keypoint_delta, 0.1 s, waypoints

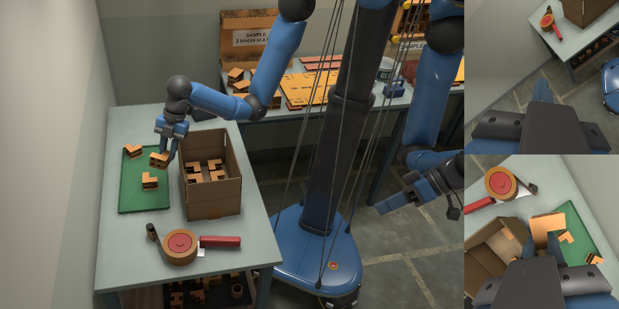R -182 806 908, -20 95 -26, -96 -14 24, 23. L 393 711 619, -76 65 -4, 41 52 75, 0. Base. Camera 1048, 2 66 75, 100 -3 0

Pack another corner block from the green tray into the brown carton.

R541483514495498495502496483 L500501500501501503498497497 B500500500
